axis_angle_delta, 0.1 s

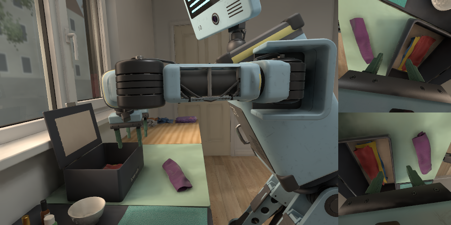R 524 -74 176, -5 16 -99, -99 -14 3, 63. L 511 67 178, -1 -17 -98, 99 13 -4, 63. Base. Camera 266 774 389, 13 -98 -14, -99 -12 -5

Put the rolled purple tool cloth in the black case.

right position: -3.1 -0.2 -0.1; rotation: -0.16 -0.01 0.99 3.0; gripper: 6.8
left position: -3.5 -0.4 -0.1; rotation: 0.32 0.03 0.95 3.2; gripper: 6.8
base: 0.0 0.0 0.0
